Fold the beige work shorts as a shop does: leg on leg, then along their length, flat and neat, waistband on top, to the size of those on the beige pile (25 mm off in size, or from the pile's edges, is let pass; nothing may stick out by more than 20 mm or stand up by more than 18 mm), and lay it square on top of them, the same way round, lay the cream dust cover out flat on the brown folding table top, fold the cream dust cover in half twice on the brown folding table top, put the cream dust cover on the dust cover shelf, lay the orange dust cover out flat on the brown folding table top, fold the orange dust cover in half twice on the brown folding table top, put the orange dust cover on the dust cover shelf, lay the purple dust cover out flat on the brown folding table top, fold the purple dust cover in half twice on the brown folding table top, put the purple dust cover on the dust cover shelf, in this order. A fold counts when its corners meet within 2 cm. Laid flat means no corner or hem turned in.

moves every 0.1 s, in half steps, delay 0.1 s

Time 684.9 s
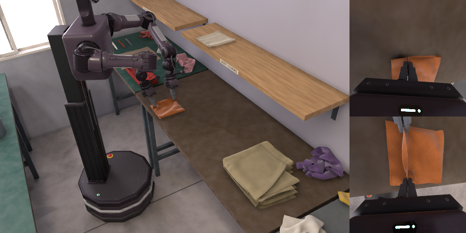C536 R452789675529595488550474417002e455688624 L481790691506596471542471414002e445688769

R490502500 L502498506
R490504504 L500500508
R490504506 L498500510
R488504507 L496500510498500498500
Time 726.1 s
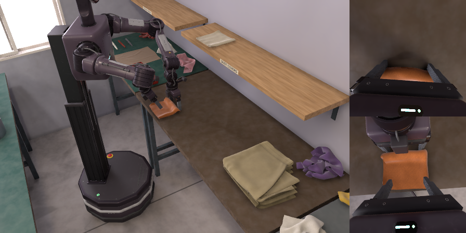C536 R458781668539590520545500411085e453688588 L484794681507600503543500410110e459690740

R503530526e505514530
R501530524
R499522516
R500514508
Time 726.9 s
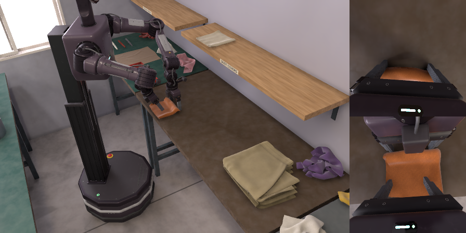C536 R459790673539590520545500411085e454692594 L484794681507600503543500410110e459690740

R498512500
R498512500
R498508500
R498504500
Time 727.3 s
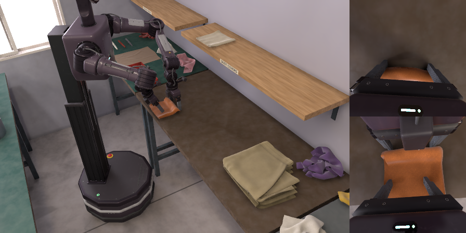C536 R459792673539590520545500411085e453694594 L484794681507600503543500410110e459690740

hold
hold
R498500498
R496500496
R494500496
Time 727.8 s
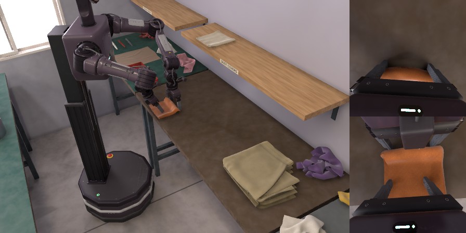C536 R459793673539590520545500411085e453694594 L484794681507600503543500410110e459690740

R492500494
R490500494
R490500494
R492500496
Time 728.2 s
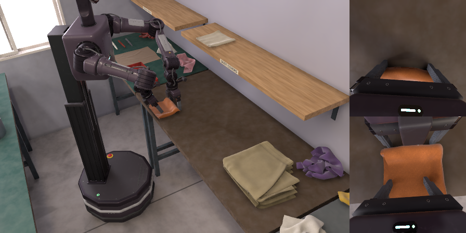C536 R458793672539590520545500411085e453694593 L484794681507600503543500410110e459690740

R494500498
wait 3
R498500500
R500500502
R502500504e502494508
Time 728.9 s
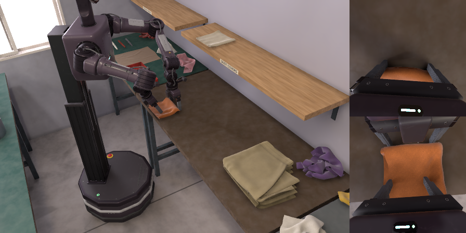C536 R457793672539590520545500411085e453694593 L484794681507600503543500410110e459690740

R504500504
R506500504
R506500504
R506500504
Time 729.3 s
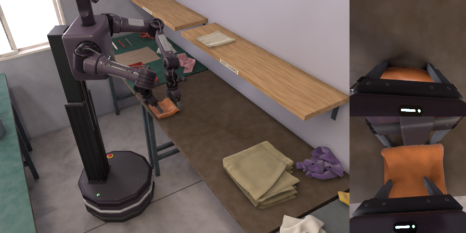C536 R458793673539590520545500411085e453693595 L484794681507600503543500410110e459690740

R506500504
R504500504
hold
hold
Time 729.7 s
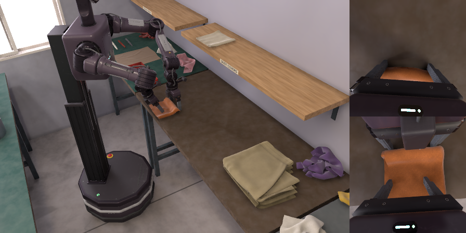C536 R459793674539590520545500411085e453694595 L484794681507600503543500410110e459690740

R500500500
hold
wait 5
R500496500
R500492500
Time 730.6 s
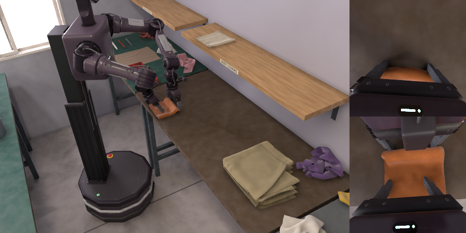C536 R460792674539590520545500411085e453693595 L484794681507600503543500410110e459690740

R498488500
R498486500
R498490500
R498492498500500500495
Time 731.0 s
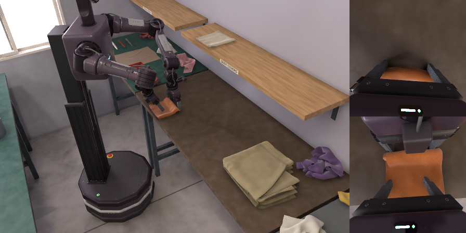C536 R460790674539590520545500411085e454693595 L484794681507600503543500410110e459690740

R500488494498500502500
R502484490498500504484
R505478484496500508500
R507474476494500510473e503472486
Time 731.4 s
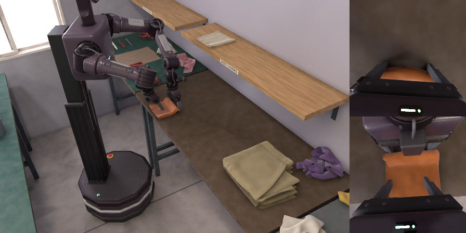C536 R460788672537591519545500411083e454692593 L484794681507600503543500410110e459690740

R509480472494500510500
R511488471494500510490
R515494469497500512500
R516498467499500512493
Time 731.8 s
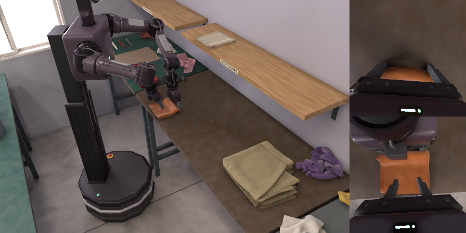C536 R463784665528595515545501411051e453686587 L484794681507600503543500410110e459690740

R514502467499498512500
R514504467501498512492
R514506467503498512500
R515506469502498510500
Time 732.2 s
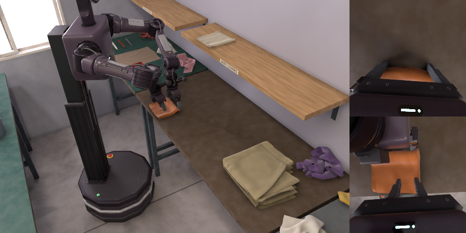C536 R467785658519597516546506412036e451685580 L484794681507600503543500410110e459690740

R511506475502498508500
R505504486
R500502494500500502500
hold
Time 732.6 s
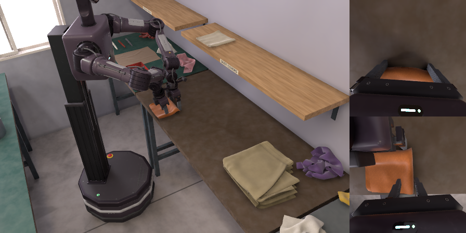C536 R469786655514597517547509412036e449684577 L484794681507600503543500410110e459690740

hold
R498504498
R498510498
R500516498e502504506
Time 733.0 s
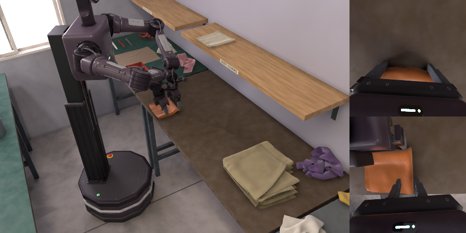C536 R469787654514597517547509412036e449685577 L484794681507600503543500410110e459690740

R500522500e502508508
R500522500e500512506
R498522498e500512506
R498516498
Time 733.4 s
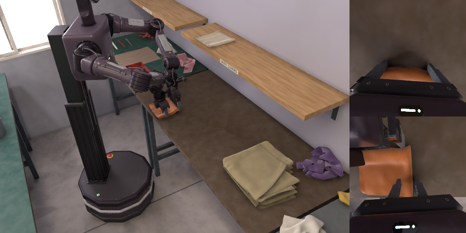C536 R469792654514597517547509412036e450687578 L484794681507600503543500410110e459690740

R498508500
R498502500
hold
R498500500500500500495
hold
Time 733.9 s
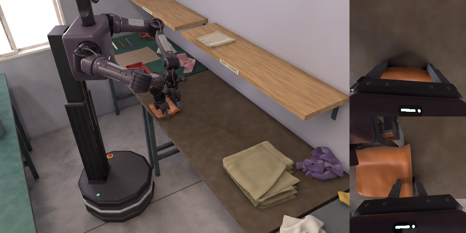C536 R469793654514597517547508412036e449688578 L484794681507600503543500410110e459690740

hold
hold
R498500500502500500495
R498500502
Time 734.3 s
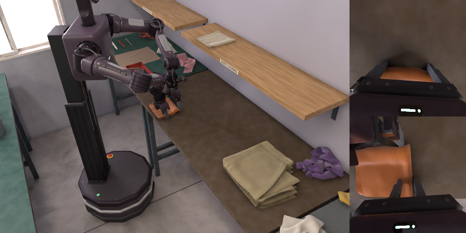C536 R469794654514597517547509412026e449688578 L484794681507600503543500410110e459690740

R496500506500500500493
R494500508
R494500506502500500495
R494500506
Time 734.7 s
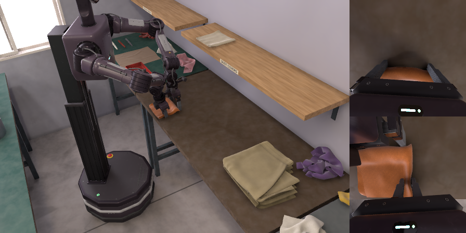C536 R468794655514597518547509412015e450688578 L484794681507600503543500410110e459690740

R496500506500500500495
R494500506
R494500506502500500497
R496500506500500500500
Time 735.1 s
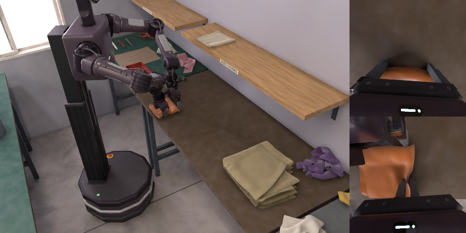C536 R468793657514597519547510412007e450689579 L484794681507600503543500410110e459690740

R496500504
R496500506498500498500
R496500504496500498500
R496500502494502498500
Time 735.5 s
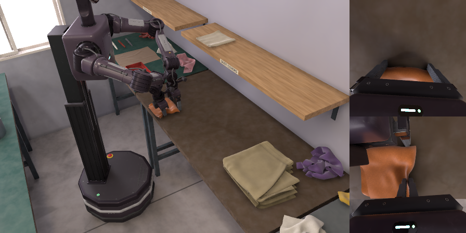C536 R467793657515597517547508412006e450689581 L484794681507600503543500410110e459690740

R498500500496502498500
R498500500498500498500
hold
R498498498
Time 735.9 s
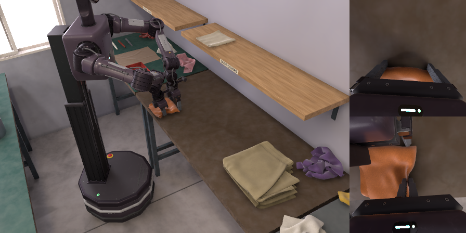C536 R467793657516598514546506412006e451689582 L484794681507600503543500410110e459690740

R496498498
R492496496
R488496497500500500495
R490496494
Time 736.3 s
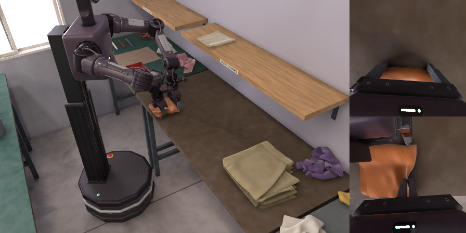C536 R466792657516598514546505412005e451689581 L484794681507600503543500410110e459690740

R490498494
R488498495
R488498495
R488498495
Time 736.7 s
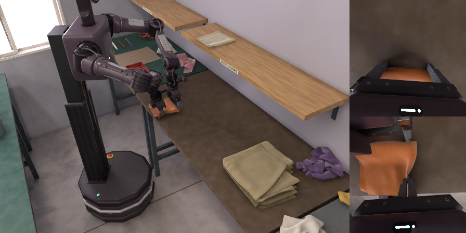C536 R464792656516598515546506412003e450688580 L484794681507600503543500410110e459690740

R488498495
R490498496
R494500496
hold
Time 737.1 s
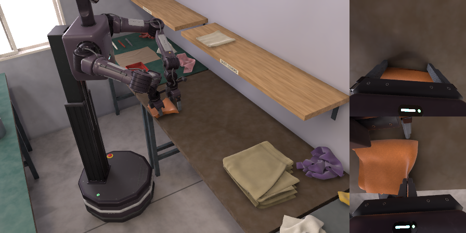C536 R462792655516598514546506412003e450689579 L484794681507600503543500410110e459690740

hold
hold
L498494502
L502484504500500502495
R498498500 L504468508
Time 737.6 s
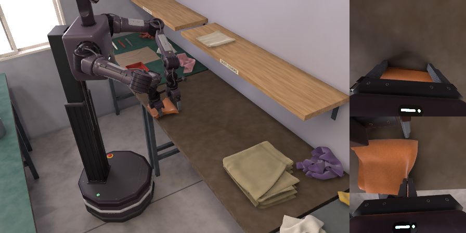C536 R462792655516598515546506412003e450689579 L484793681506600503543500410110e459689741

L500456510500500500488
L495454514
L487458521498500500495
L477468525496500500500
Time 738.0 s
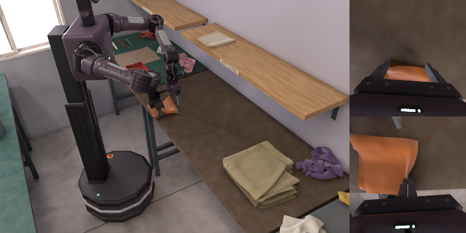C536 R462792655516598515546506412003e449689579 L483783684506600503543500410093e458684747

L467478528496498500496e486484541
L463484528494496498500
L461488526492498498496
L457492526492498500500
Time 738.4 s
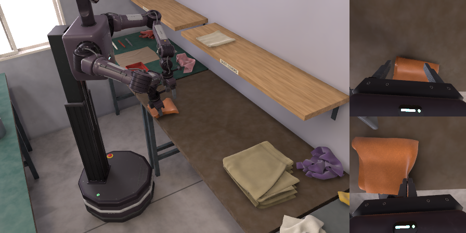C536 R462792655516598515546506412003e450689579 L477780690507600499545496411085e455682754

L457492524492496500495
L455494522494494498500
L453496518494496498500
L453498514496496498500
